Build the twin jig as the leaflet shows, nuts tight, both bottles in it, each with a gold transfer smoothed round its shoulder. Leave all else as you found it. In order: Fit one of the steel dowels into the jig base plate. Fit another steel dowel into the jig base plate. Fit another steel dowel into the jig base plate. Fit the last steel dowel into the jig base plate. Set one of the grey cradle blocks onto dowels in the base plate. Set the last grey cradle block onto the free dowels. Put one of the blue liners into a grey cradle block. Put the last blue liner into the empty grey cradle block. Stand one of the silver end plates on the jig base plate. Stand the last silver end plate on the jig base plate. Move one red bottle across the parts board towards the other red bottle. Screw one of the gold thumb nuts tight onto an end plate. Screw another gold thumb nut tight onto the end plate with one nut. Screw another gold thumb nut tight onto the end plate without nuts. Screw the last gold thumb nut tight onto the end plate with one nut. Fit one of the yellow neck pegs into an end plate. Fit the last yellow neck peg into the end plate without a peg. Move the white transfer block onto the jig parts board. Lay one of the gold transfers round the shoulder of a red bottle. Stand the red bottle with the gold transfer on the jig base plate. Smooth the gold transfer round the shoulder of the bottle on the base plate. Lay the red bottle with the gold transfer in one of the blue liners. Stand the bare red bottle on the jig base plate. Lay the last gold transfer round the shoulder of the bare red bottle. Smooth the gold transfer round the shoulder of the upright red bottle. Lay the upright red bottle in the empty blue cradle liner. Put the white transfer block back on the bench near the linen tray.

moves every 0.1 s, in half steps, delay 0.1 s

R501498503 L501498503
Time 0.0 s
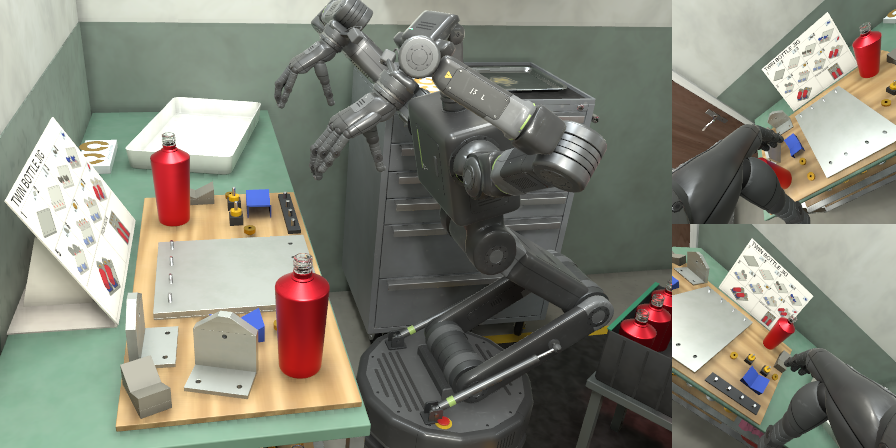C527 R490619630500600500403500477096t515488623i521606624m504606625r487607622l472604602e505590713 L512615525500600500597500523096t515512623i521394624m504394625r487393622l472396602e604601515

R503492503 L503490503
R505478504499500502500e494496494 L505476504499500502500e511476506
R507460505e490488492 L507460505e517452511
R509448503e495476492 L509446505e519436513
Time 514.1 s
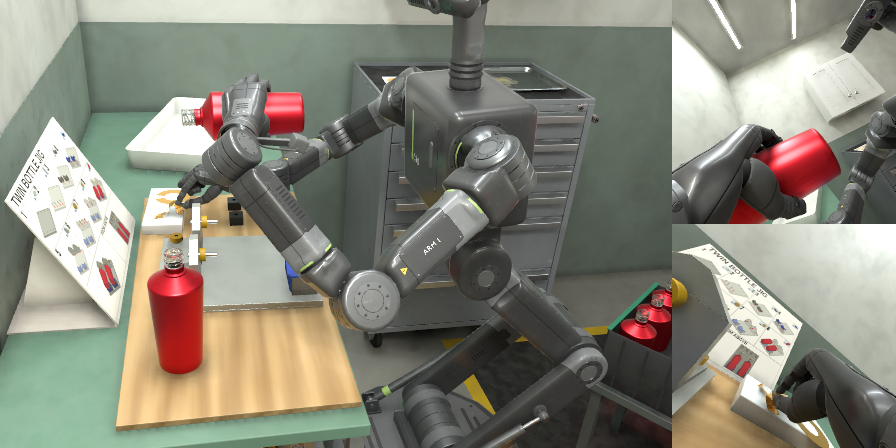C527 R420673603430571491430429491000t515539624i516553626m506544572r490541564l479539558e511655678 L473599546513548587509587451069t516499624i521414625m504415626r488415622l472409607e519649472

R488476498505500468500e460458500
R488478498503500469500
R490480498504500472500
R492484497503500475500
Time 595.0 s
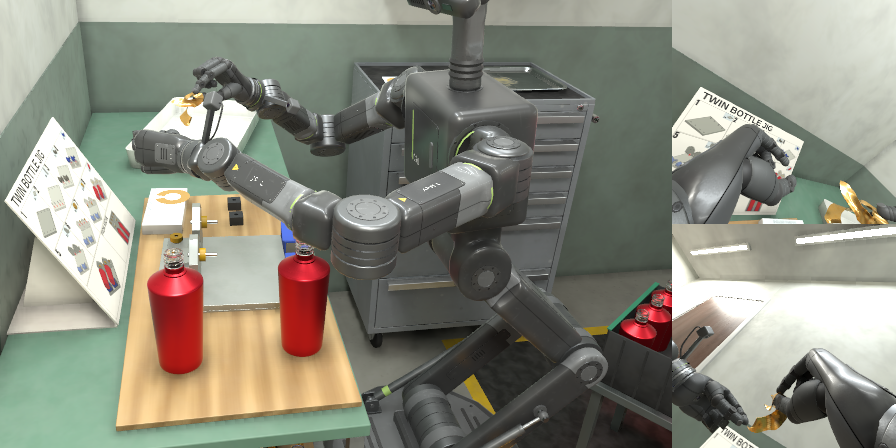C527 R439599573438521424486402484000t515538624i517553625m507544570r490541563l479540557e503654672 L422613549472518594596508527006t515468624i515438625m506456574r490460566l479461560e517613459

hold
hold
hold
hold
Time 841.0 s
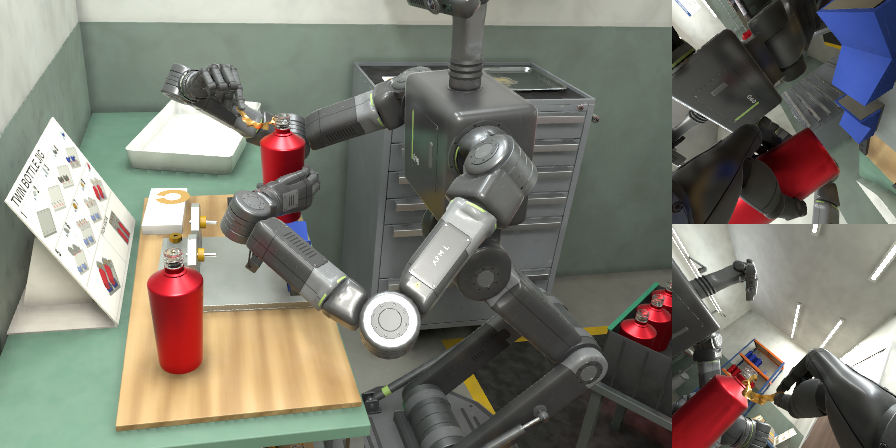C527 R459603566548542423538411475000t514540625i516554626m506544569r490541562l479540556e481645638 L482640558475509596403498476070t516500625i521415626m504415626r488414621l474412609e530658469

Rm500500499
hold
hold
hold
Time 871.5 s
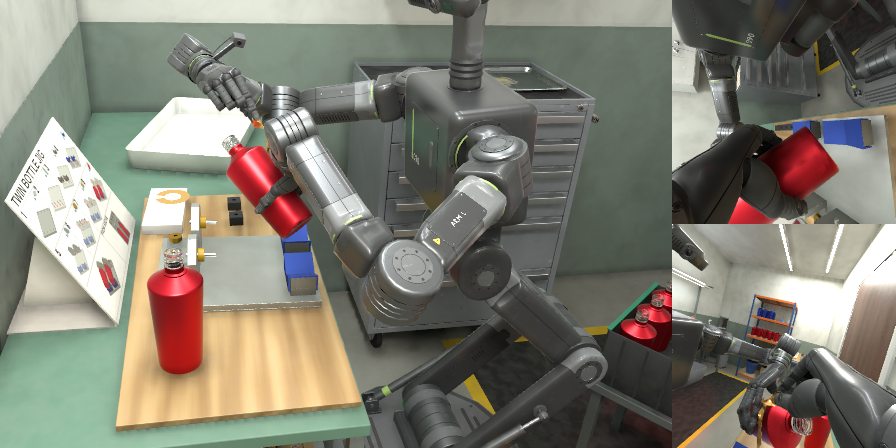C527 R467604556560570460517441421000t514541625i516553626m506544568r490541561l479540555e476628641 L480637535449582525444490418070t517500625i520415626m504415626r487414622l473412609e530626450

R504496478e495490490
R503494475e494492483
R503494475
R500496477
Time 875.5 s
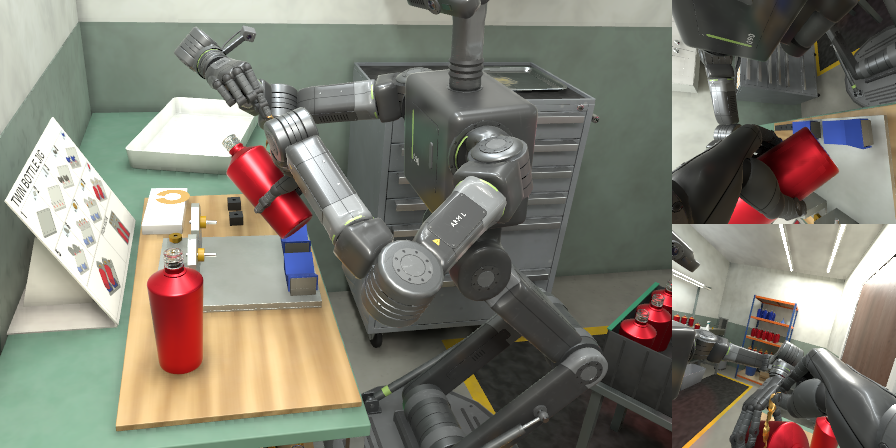C527 R474599549560570460517441421000t514541625i516553626m506544568r490541561l479540555e475626638 L480637535449582525444490418070t516500624i520415626m504415626r488414622l473412609e530626450

R520502526e506504530
R520504526e508504531
R520504526
R518506526
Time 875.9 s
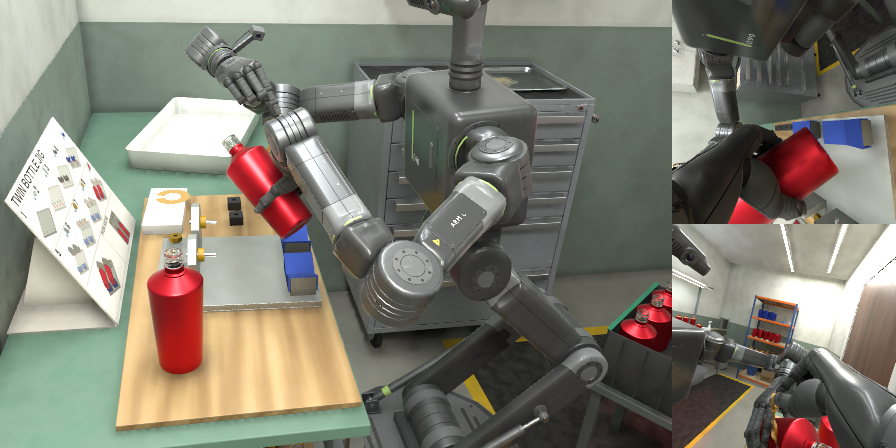C527 R478599555560570460517441421000t514541625i516553626m506544568r490541561l479540555e476628644 L480637535449582525444490418070t516500624i520415626m504415626r488414622l473412609e530626450

R518510526
R516510525
R516512527
R514514526
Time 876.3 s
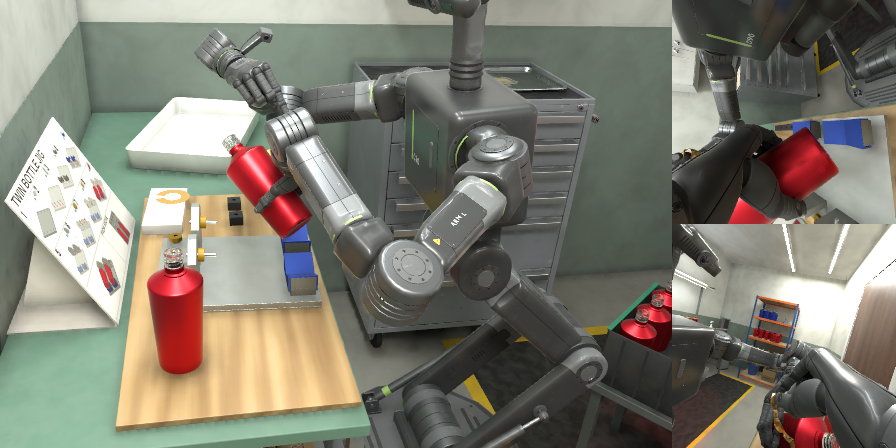C527 R481602560560570460517441421000t514541625i516553626m506544568r490541561l479540555e479631650 L480637535449582525444490418070t516500624i520415626m504415626r488414622l473412609e530626450

R514514526
R513516524
R511516523
R508512520
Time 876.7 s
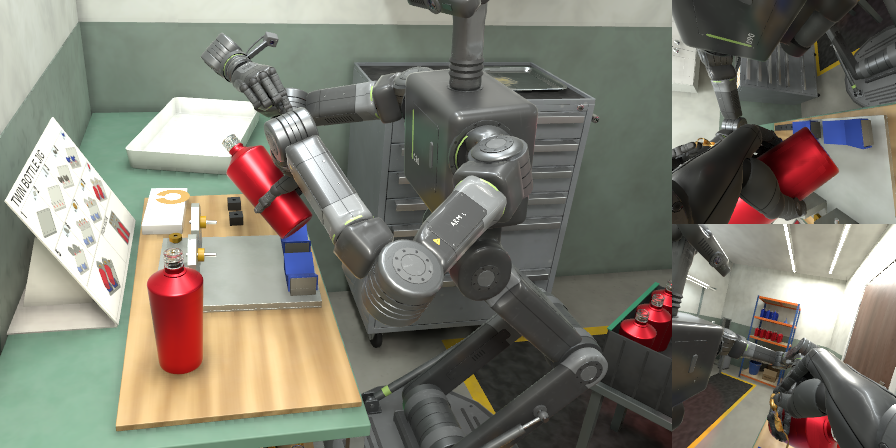C527 R484606565560569460517440421000t514541625i516553626m506544568r490541561l479540555e482634655 L480637535449582525444490418070t516500624i520415626m504415626r488414622l473412609e530626450

R505508515
R504504508
hold
hold
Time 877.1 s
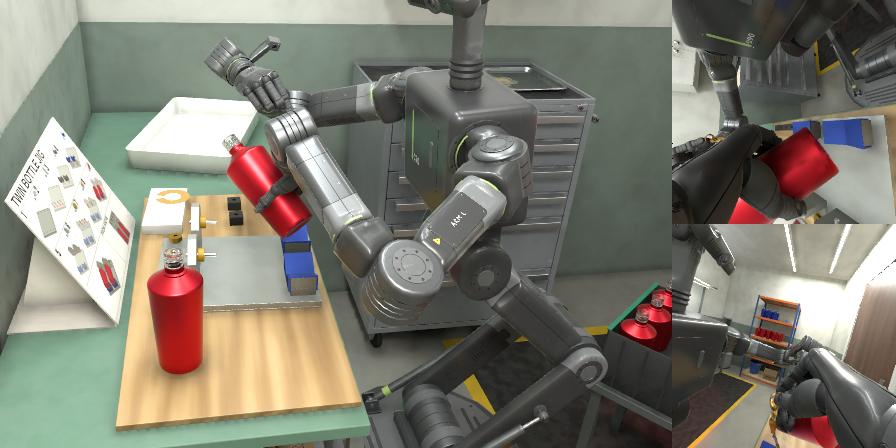C527 R484607568560569460517440421000t514541625i516553626m506544568r490541561l479540555e483635657 L480637535449582525444490418070t516500624i520415626m504415626r488414622l473412609e530626450

hold
hold
hold
R503500499
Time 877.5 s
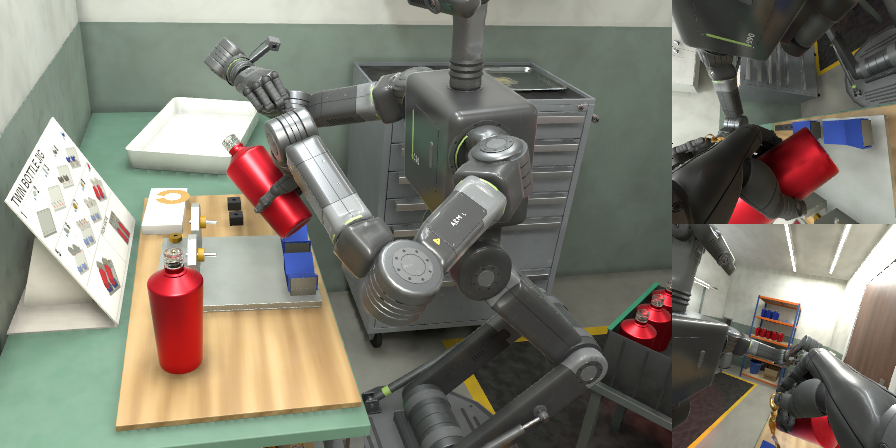C527 R484607567560569460517441421000t514541625i516553626m506544568r490541561l479540555e483635657 L480637535449582525444490418070t516500624i520415626m504415626r488414622l473412609e530626450

hold
hold
hold
R500492500 L502494501500500500500
R498486499 L504494499499500497500i500530495l499502501
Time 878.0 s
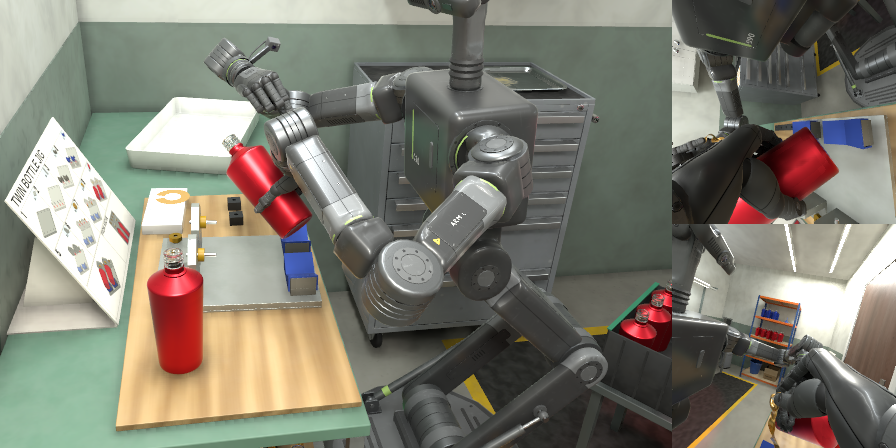C527 R484607567560569460517441421000t514541625i516553626m506544568r490541561l479540555e482635656 L480637535449582525444490418070t516500624i520415626m504415626r488414622l473412609e530626450

R495478496503498499500 L504494499497500497500
R491474495503496499500 L506492500496500494500
R489472494501496498500 L506492500496500494500
R487472495501496498500 L506492500496500494500
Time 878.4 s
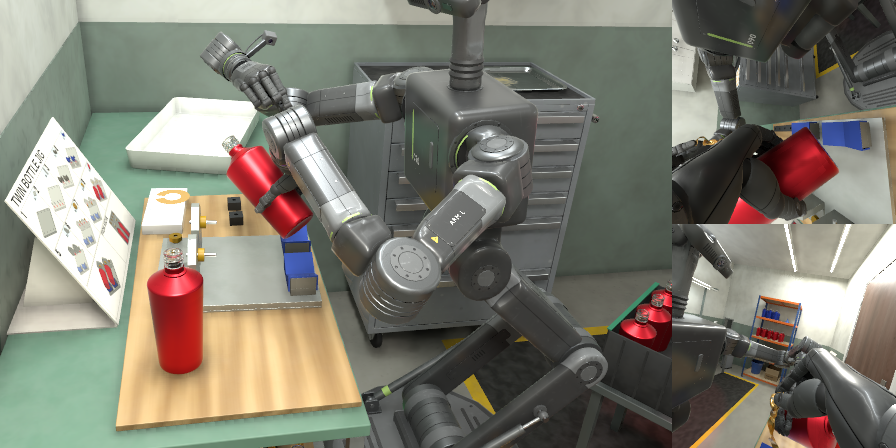C527 R482603566561569462518441421000t514541625i516553626m506544568r490541561l479540555e480631653 L480637535452584523444490418070t516500624i521415626m504415626r488414622l473411609e529625451

R487474495501496496500 L506492500496500494500
R485476495 L504492499496500494500
R483476494501498498500 L504492499495500496500
R481476495501496498500 L506492500495500496500
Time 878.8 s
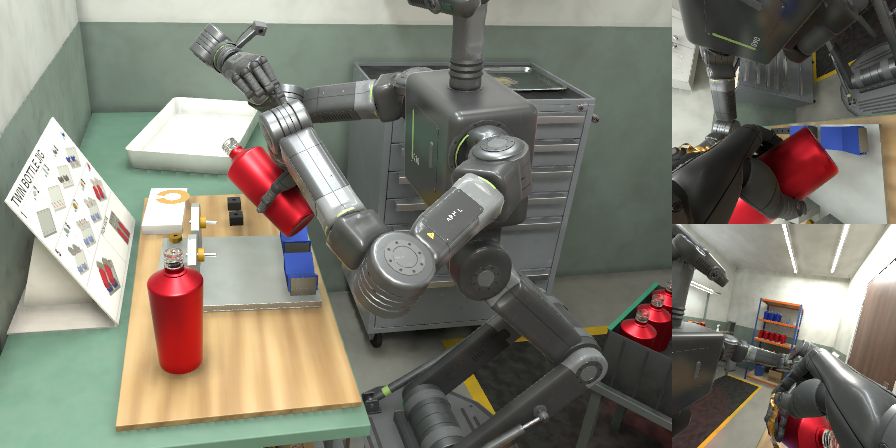C527 R479598565563568464518441421000t514541625i516553626m506544568r490541561l479540555e477628648 L481637535456587520443490418070t515500624i521415626m504415626r488414622l473411609e527623452

R481478495501496498500 L506492500496500494500r500509499l501503501
R480478497501496498500 L506492500494500494500
R478478496501496498500e490474479 L506492500494500494500
R478480496501496498500 L506492500496500494500
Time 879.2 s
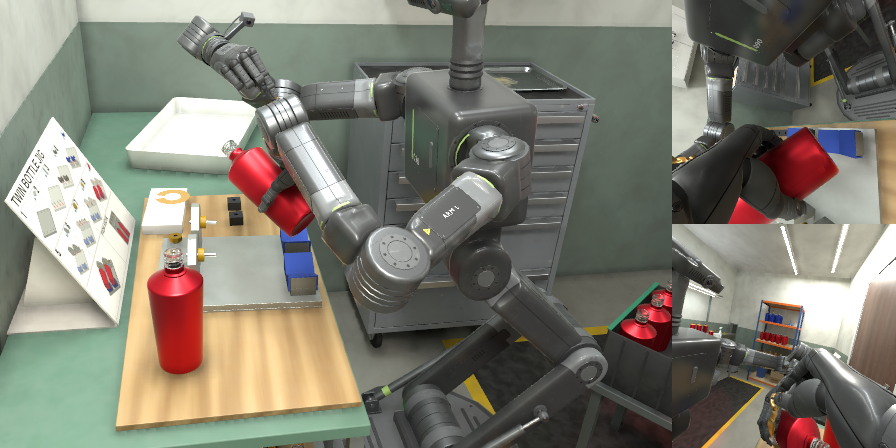C527 R474594564566567466520442421000t514541625i516553626m506544568r490541561l479540555e475623643 L482636535460590517443489419070t515500624i521415626m504415626r487414622l473411609e525622453

R476482496501496498500 L504492499496500494500
R474484495 L504492499496500494500
R474486497503496499500 L506492500496500494500
R474488497 L506492502495500496500
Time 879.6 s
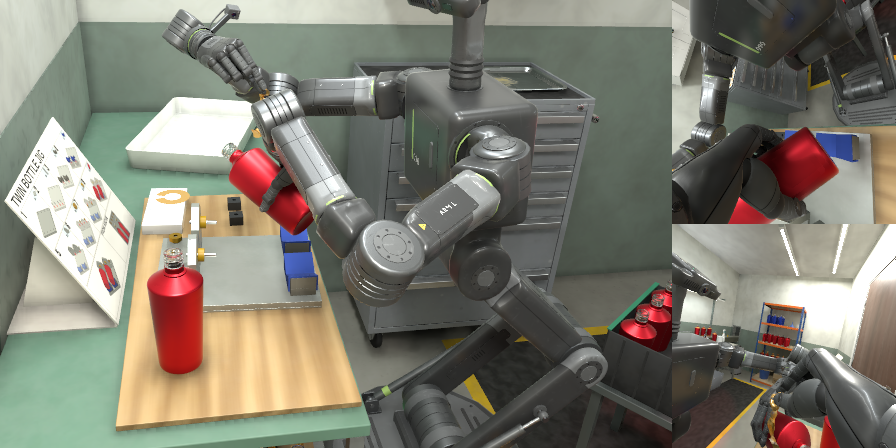C527 R468590563568567468521442421000t514541625i516553626m506544568r490541561l479540555e473618637 L483636534465593514442490419070t515500624i521415626m504415626r487414622l473411609e523620455

R484502498501498498500 L504492501497500497500
R495516502
R499526502
R501528503
